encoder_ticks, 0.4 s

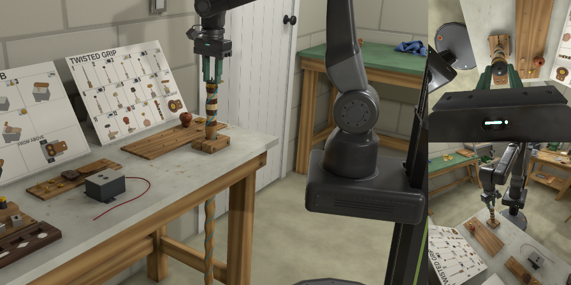R joints 5 21 89 0 69 -70, 483 -105 224, 0 0 -100, 90 -43 0, 33. Torso joints 422. Base. Camera 169 1306 600, 20 -91 -37, -98 -22 2
2109,2291,3063,2050,2835,1251,33,422,0,0,2048

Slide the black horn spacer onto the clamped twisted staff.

2109,2291,3062,2050,2837,1251,46,422,0,0,2048
